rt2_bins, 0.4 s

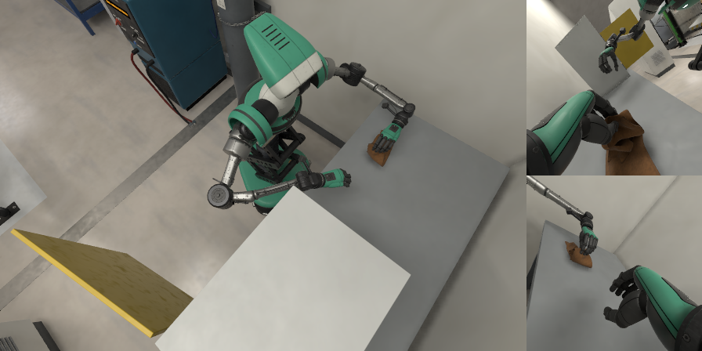R 473 -93 945, 25 34 -91, 54 73 42, 31, tips 15 24 124, 21 70 125, 4 70 125, -13 70 122, -28 72 109. L 514 207 866, -1 -53 -85, 2 85 -53, 1, tips 13 -47 120, 19 -62 126, 3 -63 127, -13 -56 123, -27 -55 109. Base. Camera 539 -602 1993, -30 28 -91, 76 65 -5

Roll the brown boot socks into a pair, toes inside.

0 128 128 128 128 128 128 173 128 128 128 128 128 128 128 128 128 128 128 128 128 128 128 127 163 115 80 129 136 255 128 128 128 128 128 128 128 128 128 128 128 128 128 128 128 128 128 128
